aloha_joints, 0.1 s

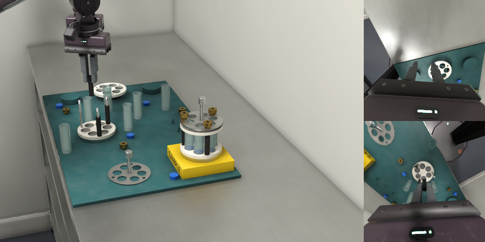R joints 115 13 -108 108 -71 19 125, 400 -1 179, 0 -1 -100, -86 51 -1, 11. L joints 123 61 -133 108 -72 11 23, 449 332 131, 0 -1 -100, 94 -34 0, 35. Torso joints 822. Base. Camera 173 -1420 748, 29 85 -44, 95 -32 0
[2.145, 1.059, -2.325, 1.880, -1.255, 0.186, 0.398, 0.32, 2.003, 0.232, -1.885, 1.893, -1.246, 0.327, 2.188, 0.10, 0.822, 0.000, 0.000, 0.000]

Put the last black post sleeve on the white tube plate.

[2.147, 1.059, -2.324, 1.880, -1.257, 0.187, 0.398, 0.32, 2.019, 0.193, -1.873, 1.947, -1.219, 0.331, 2.284, 0.07, 0.821, 0.000, 0.000, 0.000]
